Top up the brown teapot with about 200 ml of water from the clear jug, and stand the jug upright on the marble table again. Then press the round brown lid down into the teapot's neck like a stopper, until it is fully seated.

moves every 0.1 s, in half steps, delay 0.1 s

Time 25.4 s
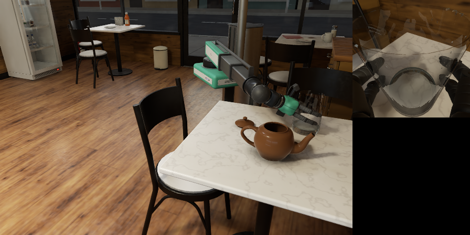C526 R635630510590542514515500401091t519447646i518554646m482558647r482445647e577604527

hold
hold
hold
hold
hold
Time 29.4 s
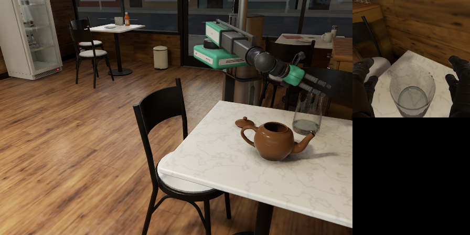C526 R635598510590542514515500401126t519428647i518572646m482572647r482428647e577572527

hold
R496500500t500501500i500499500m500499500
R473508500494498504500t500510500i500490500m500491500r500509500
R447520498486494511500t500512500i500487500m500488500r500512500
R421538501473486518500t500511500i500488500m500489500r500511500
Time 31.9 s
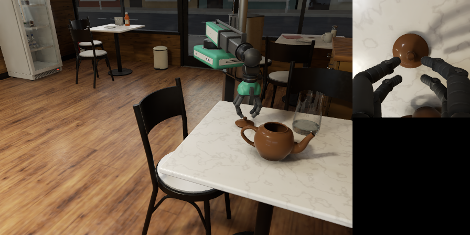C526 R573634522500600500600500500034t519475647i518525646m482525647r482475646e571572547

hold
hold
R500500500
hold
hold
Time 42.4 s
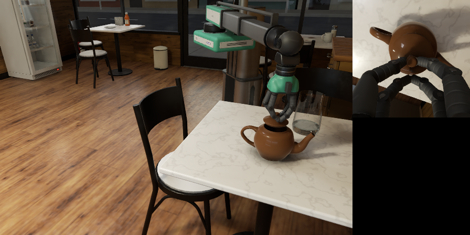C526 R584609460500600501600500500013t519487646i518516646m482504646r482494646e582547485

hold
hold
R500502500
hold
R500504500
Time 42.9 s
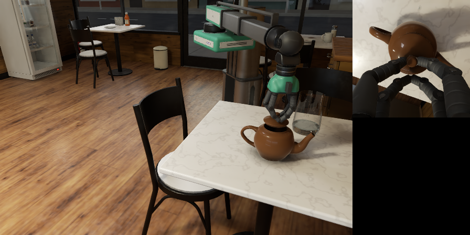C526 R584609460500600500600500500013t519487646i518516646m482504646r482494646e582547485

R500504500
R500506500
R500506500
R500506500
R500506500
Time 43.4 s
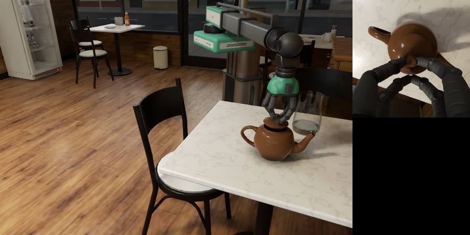C526 R584610460500600500600500500013t519487646i518516646m482504646r482494646e582549485

R500508500
R500510500
R500510500
R500510500
R500510500
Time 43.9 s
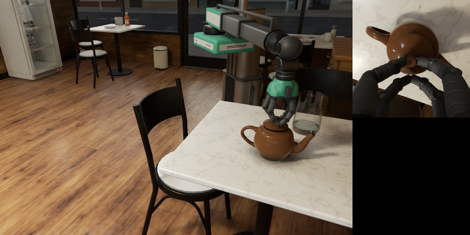C526 R584612460500600500600500500013t519487646i518516646m482504646r482494646e582551485

R500510500
R500508500
R500510500
R500510500
R498512499
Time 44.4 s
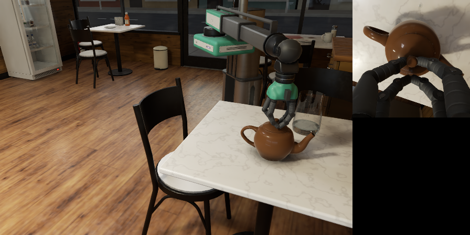C526 R584615460500600500600500500013t519487646i518516646m482504646r482494646e582553485

R498514499500500500500
R500506496500500500500e500500500
R501508494500500500500
hold
R500508496497500501500
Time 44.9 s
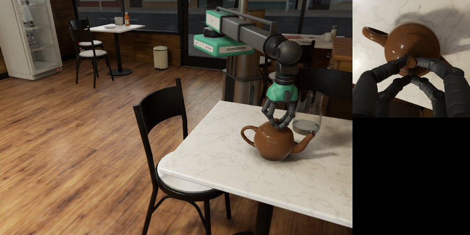C526 R584615460501600503600499500013t519487645i518516644m482504646r482494646e581555483

hold
hold
R500504496
R500500496
R500498496
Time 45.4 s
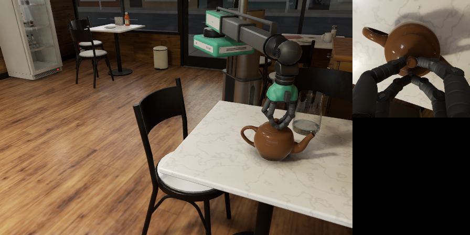C526 R584615460501600503600499500013t519487645i518516644m482504646r482494646e581555483

hold
hold
hold
R501502498500500500500
hold
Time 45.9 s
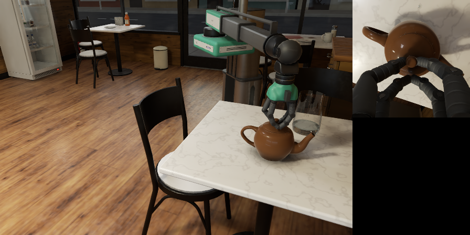C526 R584615460500600502600500500013t519486645i518515645m482504646r482494646e581554484

hold
hold
Rt500516493i500479491m500477487r500522488
Rt500505498i500493498m500494497r500506497
Rt500499500i500501500m500502500r500498500
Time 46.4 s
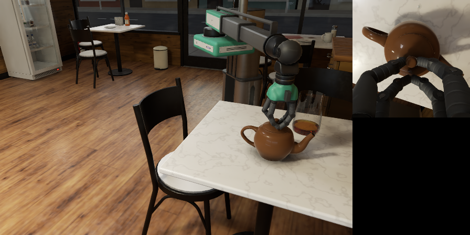C526 R584615460501600502600499500013t519486645i518515645m482504646r482494646e581554483

Rt500498500i500502500m500504500r500497500
Rt500497500i500503500m500505500r500496500
Rt500496500i500504500m500506500r500494500
Rt500486500i500515501m500521500r500481500
Rt500479501i500522501m500528500r500474500
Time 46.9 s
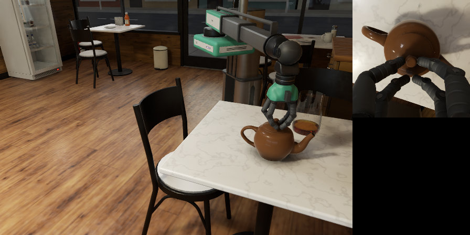C526 R584615460501600502600499500021t519482646i518519645m482509646r482489646e581554484

Rt500474501i500527501m500532500r500470500
Rt500476501i500526501m500528500r500473500
Rt500486500i500515500
Rt500495500i500505500m500509500
hold
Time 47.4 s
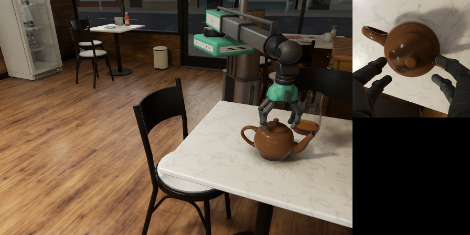C526 R584615460500600502600500500087t519449647i518552647m482548647r482452647e581554484

hold
Ri500499500
hold
hold
hold
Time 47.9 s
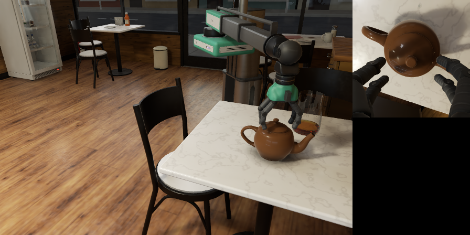C526 R584615460500600502600500500086t519449647i518551647m482551647r482449647e581554484

R500496500
R500484500e498484499
R499468502e498468499
R499454502e498460499
R500446500e499456497
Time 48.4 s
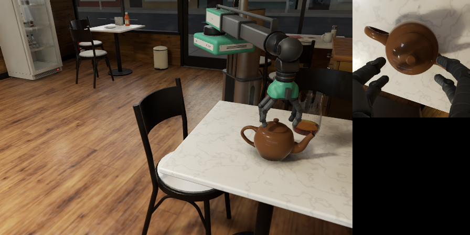C526 R584612460500600502600500500086t519449647i518551647m482551647r482449647e581550484

R501444498e499456497
R500444500e499456497
R500442500e500458500
R500444500e500458500
R500444500e501458498
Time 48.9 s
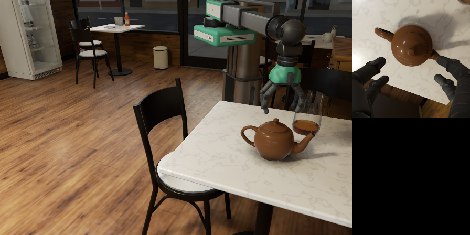C526 R584599460501600502600499500086t519449647i518551647m482551647r482449647e581538484

R500446500e500458500
R500454500e500458500
R500470500e500470500
hold
hold
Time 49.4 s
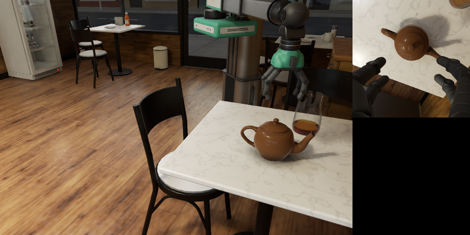C526 R584588460500600502600500500086t519449647i518551647m482551647r482449647e581526484

hold
hold
hold
hold
hold
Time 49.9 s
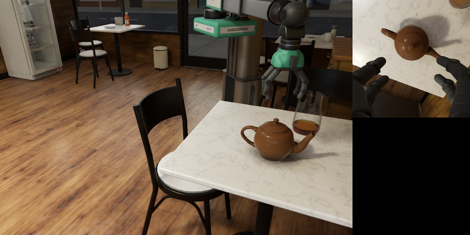C526 R584588460500600502600500500086t519449647i518551647m482551647r482449647e581526484

hold
hold
hold
hold
hold
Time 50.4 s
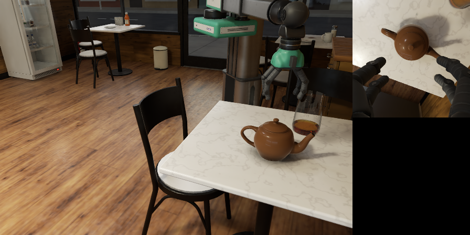C526 R584588460500600502600500500086t519449647i518551647m482551647r482449647e581526484

hold
hold
hold
hold
hold
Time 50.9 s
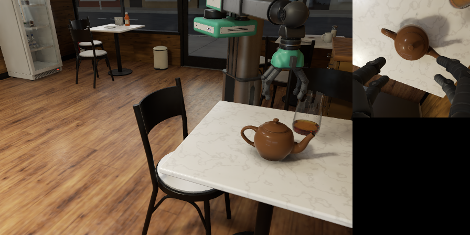C526 R584588460500600502600500500086t519449647i518551647m482551647r482449647e581526484

done
